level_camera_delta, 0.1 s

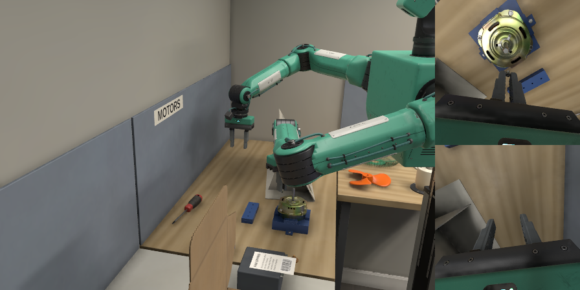R 90 541 1583, 0 100 0, -94 0 34, 45. L 227 601 1304, 0 100 -2, -87 -1 -49, 8. Base. Camera 1563, 0 32 95, 100 0 0

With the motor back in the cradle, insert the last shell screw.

R500500500 L507511513500500500497 B500500500
